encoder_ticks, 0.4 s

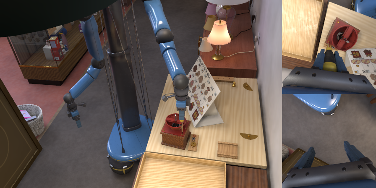R joints 78 -10 71 0 -62 0, 132 -449 726, 0 0 -100, 98 22 0, 94. L joints -9 65 14 0 -79 71, 723 119 1057, 1 0 -100, -89 46 0, 30. Torso joints 831. Base. Camera 1761 -362 2111, -76 20 -61, 33 94 -10
2930,1938,2861,2048,1347,2045,94,1950,2786,2213,2046,1149,2861,30,831,0,0,2048

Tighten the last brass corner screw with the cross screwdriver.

2931,1938,2861,2048,1347,2044,94,1950,2693,2416,2047,1056,2768,0,831,0,0,2048
